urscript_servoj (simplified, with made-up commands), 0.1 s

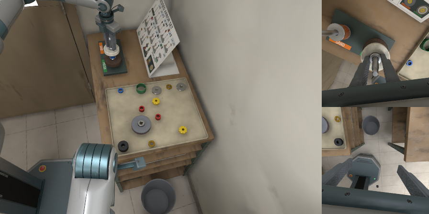R joints 99 34 -80 116 -77 100 -96, 507 -125 342, 0 0 -100, 0 -100 0, 128. L joints 77 88 -83 98 89 -84 56, 452 647 168, 0 0 -100, 73 -68 0, 33. Torso joints 776. Base. Camera 589 -252 1020, 11 51 -85, 99 -7 8
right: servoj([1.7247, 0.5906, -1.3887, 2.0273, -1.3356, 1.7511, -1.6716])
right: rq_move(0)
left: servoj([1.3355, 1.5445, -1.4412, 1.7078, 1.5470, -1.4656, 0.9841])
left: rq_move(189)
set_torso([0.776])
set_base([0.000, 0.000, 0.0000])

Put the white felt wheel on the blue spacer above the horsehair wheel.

left: servoj([1.2970, 1.5375, -1.4634, 1.6986, 1.5373, -1.4036, 0.9834])
left: rq_move(206)
set_base([0.000, 0.000, 0.0002])
